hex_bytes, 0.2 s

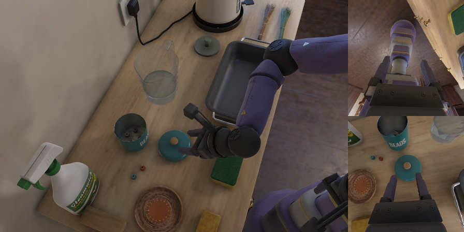R 0 674 305, -64 70 33, 47 0 88, 42. L 262 563 116, 0 100 0, -39 0 92, 68. Camera 755, -5 87 49, 100 5 0

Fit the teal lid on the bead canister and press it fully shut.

80180C7FB80080080061E7FE7FD7F5800800800000
